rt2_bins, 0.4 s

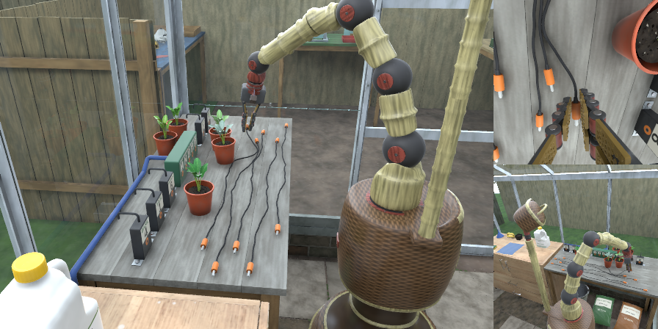R 578 -332 63, 17 -15 -97, 97 18 15, 13. Base. Camera 343 1241 691, 13 -88 -45, -99 -15 0

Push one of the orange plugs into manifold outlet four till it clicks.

0 116 172 131 102 102 175 254 128 128 128
